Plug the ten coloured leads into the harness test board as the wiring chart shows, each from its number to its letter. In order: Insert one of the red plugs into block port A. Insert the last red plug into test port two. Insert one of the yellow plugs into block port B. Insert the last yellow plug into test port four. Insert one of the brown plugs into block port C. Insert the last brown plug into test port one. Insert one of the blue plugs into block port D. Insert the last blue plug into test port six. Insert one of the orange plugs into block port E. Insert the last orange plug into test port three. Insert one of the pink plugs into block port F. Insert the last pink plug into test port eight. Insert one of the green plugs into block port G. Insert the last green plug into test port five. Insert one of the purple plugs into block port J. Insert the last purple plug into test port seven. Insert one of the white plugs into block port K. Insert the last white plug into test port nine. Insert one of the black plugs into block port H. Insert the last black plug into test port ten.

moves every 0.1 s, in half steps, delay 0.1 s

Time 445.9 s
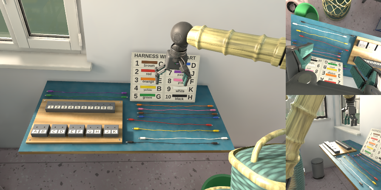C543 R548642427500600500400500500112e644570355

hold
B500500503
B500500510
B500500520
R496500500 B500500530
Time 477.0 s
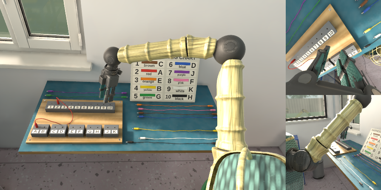C543 R478686440487598487557497418031e595595424

R602544463506536487500
R597556463506536487500
R590566466506536487500
R588572467506536487500e511466459
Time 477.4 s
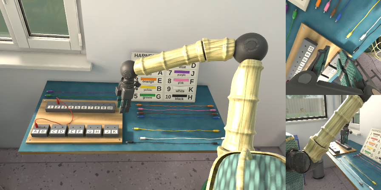C543 R499697433492599494533497406031e609587415

R580570468506532489500e500470463
R569564472504528490500e487472468
R554556478503522492500e479476476
R539546484501518493500e478484483
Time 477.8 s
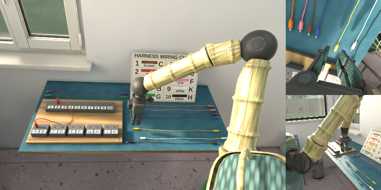C543 R516711427498600499510499401031e610580407

R526532489502512495500e481492490
R513520495e488496496
R503510497e492498501
hold
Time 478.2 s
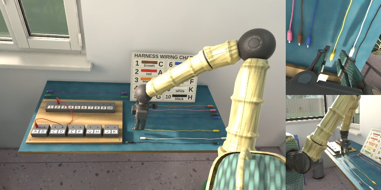C543 R520718425500600500503500400031e606578405

R500500500
hold
R500500500500500500486
R500504500
R500510500
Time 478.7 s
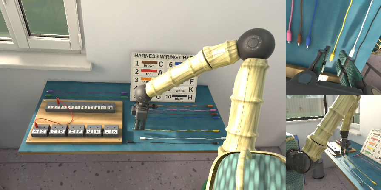C543 R521718425501600500503500400022e606578405

R500518500
R501526502499500503500
R501526502
R500520500
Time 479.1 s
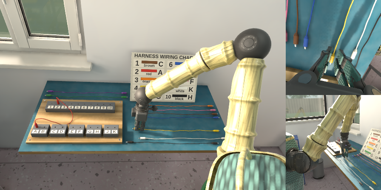C543 R521723425500600500503500400017e604579407

R499508498
hold
hold
R500500500500500500482
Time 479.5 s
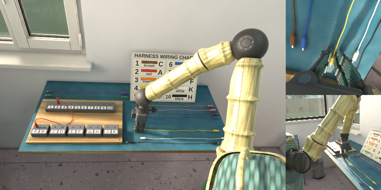C543 R521725425500600500503500400017e602580408

hold
hold
hold
hold
hold
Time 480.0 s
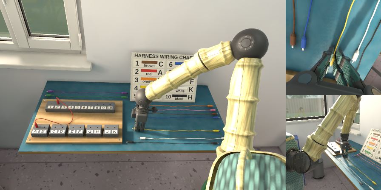C543 R521725425500600500503500400011e602580408

R497492499502498499500
R494482500503498497500
R483468500506494493500
R467454503511488489500e466478470
R447436507519482484500e437466452
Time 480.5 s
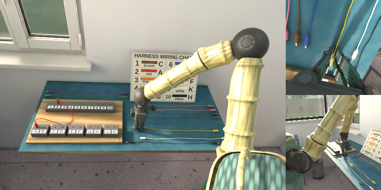C543 R519721425502600502506502400011e601578405

R431424506523478478500e412460436
R412414507530472473500e388458420
R400414508535468469500e373466411
R392420509536464466500
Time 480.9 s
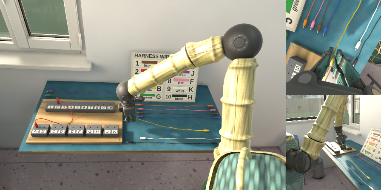C543 R505705427515597520523516404011e584570392

R385430508536464466500
R380444508537466468500
R375458505538464467500e357520413
R369474506538462467500e357534420
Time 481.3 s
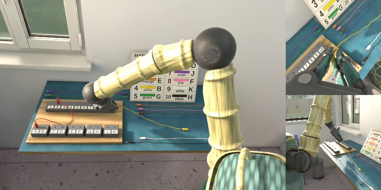C543 R480689429529582550552530420011e555568373

R364486505538464467500e358548421
R363492504538464467500e365560423
R361496502538462467500e379568435
R361496502538462467500e397574470
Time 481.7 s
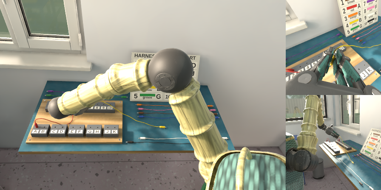C543 R452685429529557577578532446011e525578356

R363498502537462468500e415578515
R363500504537462468500e428582536
R365502503537462468500e433586536
R373502495536466471500e440582527
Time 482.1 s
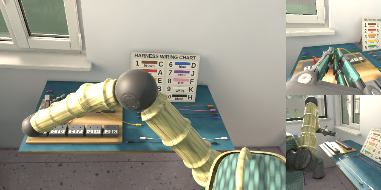C543 R422684429517529594595521477011e506595356

R387502487531468475500e448572517
R414508474524474479500e462558513
R442518459520480485500e473544507
R474530441513488490500e482534514
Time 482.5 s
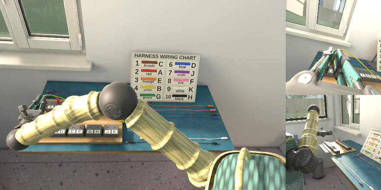C543 R398685425500506600600504500011e495610360

R499544429507494495500e486522503
R520554432e487516488
R526558438e484516481
R524556458e487518488
